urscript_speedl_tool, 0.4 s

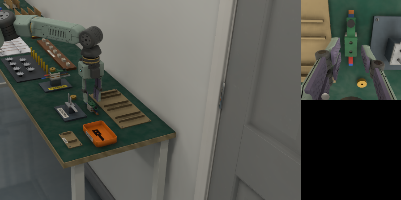R -184 809 1539, 0 100 1, -86 0 -52, 34. Camera 867, 3 47 88, 100 -6 0

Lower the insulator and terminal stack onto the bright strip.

speedl(in_tool([-0.002, -0.002, 0.070, 0.00, 0.00, 0.00]), a=5)
rq_move(186)
